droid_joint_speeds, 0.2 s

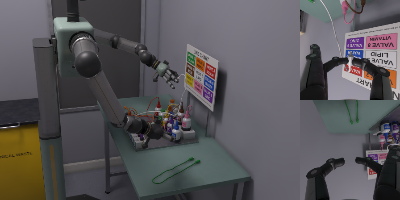R joints 43 103 -108 113 34 5 -16, 423 -506 227, 86 20 -47, -23 97 -1, 24, tips 0 -22 129, 23 99 132, 0 20 131, -23 102 129. L joints 67 29 -82 107 -23 -44 0, 632 -95 351, 70 -54 -47, 61 79 -1, 6, tips 0 13 128, 23 -84 143, 0 -10 131, -23 -87 141. Torso joints 927. Base. Camera -143 -1787 993, 31 87 -39, 95 -32 3

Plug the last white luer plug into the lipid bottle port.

[0.00, -0.01, -0.01, -0.02, 0.01, 0.01, 0.01, 0.81, 0.000, 0.000, 0.000, 0.000, 0.000, 0.000, 0.000, 0.000, 0.000, 0.000, 0.000, 0.000, -0.20, -0.02, -0.31, -0.56, 0.74, 0.37, -0.53, 1.00, 0.000, 0.000, 0.000, 0.000, 0.000, 0.000, 0.000, 0.000, 0.000, 0.000, 0.000, 0.000, 0.002, 0.000, 0.000, 0.00]
